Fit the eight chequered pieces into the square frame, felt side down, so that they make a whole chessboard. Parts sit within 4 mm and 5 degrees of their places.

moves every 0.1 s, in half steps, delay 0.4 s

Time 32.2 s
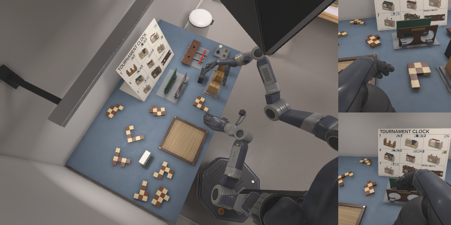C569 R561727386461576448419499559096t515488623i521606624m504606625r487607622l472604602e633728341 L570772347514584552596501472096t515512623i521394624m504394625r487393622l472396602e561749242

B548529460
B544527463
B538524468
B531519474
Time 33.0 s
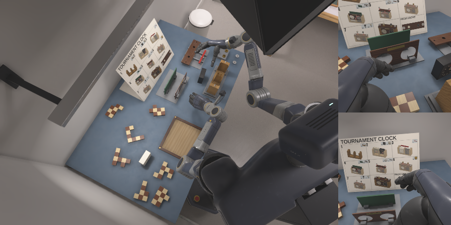C569 R550728418452577457433500574096t515488623i521606624m504606625r487607622l472604602e614728357 L551773377525584547588500453096t515512623i521394624m504394625r487393622l472396602e522749275

hold
hold
hold
hold
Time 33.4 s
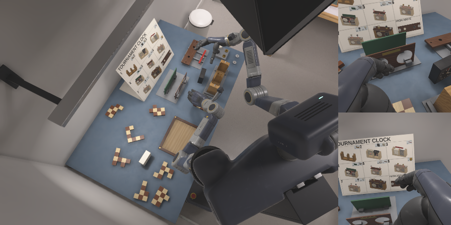C569 R550728420451576458434500575096t515488623i521606624m504606625r487607622l472604602e613728358 L551773379526584547588500452096t515512623i521394624m504394625r487393622l472396602e520749278

hold
hold
hold
hold
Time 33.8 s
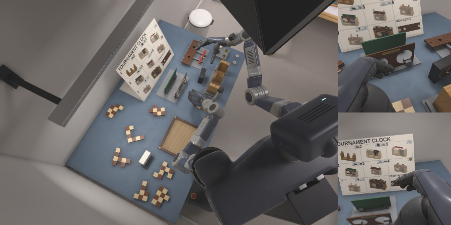C569 R550728420452576457434500575096t515488623i521606624m504606625r487607622l472604602e613728359 L550773380526584547588500452096t515512623i521394624m504394625r487393622l472396602e520749278

R498506499e499504502 L498506499e498506504
R498520499e499520502 L498520499e498520504
R499534497e499534502 L501534498e499536502
R502540496e499540502 L501540498e499542502
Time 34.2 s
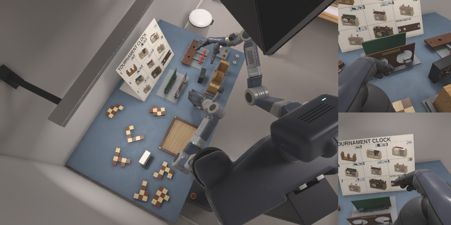C569 R550728420451576458434500575096t515488623i521606624m504606625r487607622l472604602e613728359 L551773379526584547588500452096t515512623i521394624m504394625r487393622l472396602e520749278

R502534496e499536502 L501534498e499538502
R499520497e499522502 L499520497e498522504
R499504497
hold
